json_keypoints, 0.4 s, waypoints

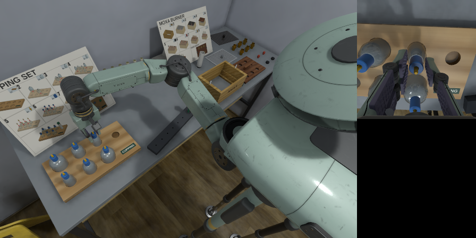R 664 311 916, 0 0 -100, 5 -100 0, 28. Base. Camera 164 408 1610, 38 -48 -79, -68 -73 11
{"arm": {"points": [663.6, 310.9, 1035.7, 663.0, 334.7, 915.7, 665.2, 287.2, 915.7]}, "base": [0.0, 0.0, 0.000]}

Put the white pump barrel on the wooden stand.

{"arm": {"points": [664.1, 310.8, 1053.1, 663.2, 334.5, 933.1, 665.5, 286.8, 933.1]}, "base": [-0.1, -0.1, 0.000]}
